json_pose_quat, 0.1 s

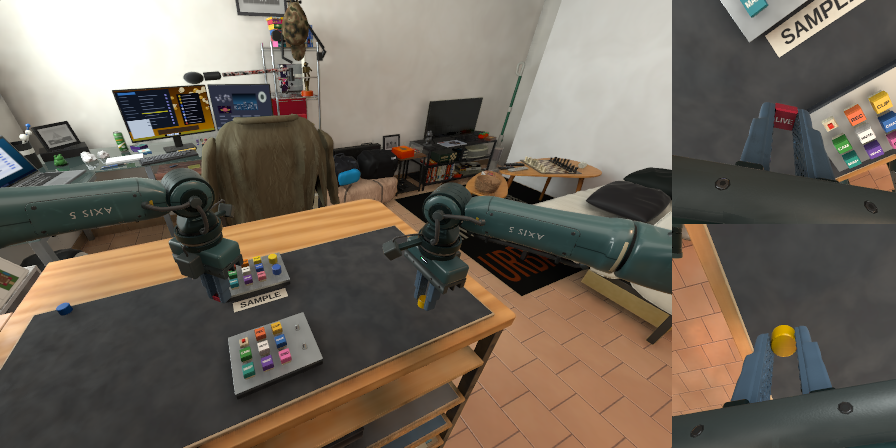R 506 -160 74, 0 0 -100, 91 41 0, 21. L 479 236 104, 0 0 -100, -36 -93 0, 18. Base. Camera 119 3 490, 84 3 -53, 3 -100 0
{"right": {"position": [0.506, -0.160, 0.074], "rotation": [0.001, -0.541, -0.841, 0.002], "gripper": 0.021}, "left": {"position": [0.479, 0.236, 0.104], "rotation": [0.001, -0.983, 0.181, 0.002], "gripper": 0.018}, "base": [0.000, 0.000, 0.000]}

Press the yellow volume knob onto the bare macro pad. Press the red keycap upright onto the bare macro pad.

{"right": {"position": [0.506, -0.161, 0.075], "gripper": 0.000}, "left": {"position": [0.461, 0.217, 0.101], "rotation": [0.001, -0.995, 0.099, 0.002], "gripper": 0.000}}
